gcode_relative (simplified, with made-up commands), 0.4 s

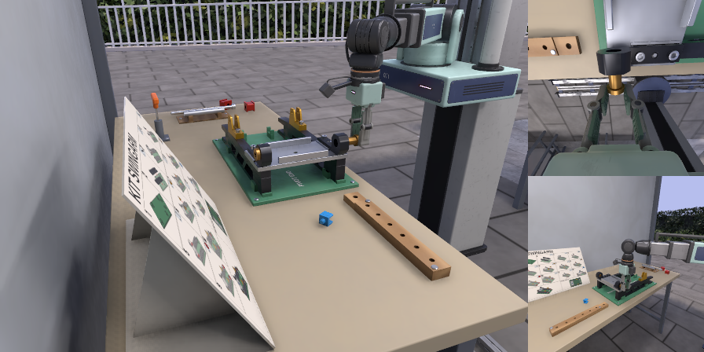R 515 356 917, 0 0 -100, -1 -100 0, 25. Base. Camera 1015 1127 1237, -28 -86 -43, -95 33 -3

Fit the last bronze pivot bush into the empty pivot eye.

G91 G1 X10.7 Y-0.2 Z-0.2 A0.0 B0.0 C0.0 S1.4
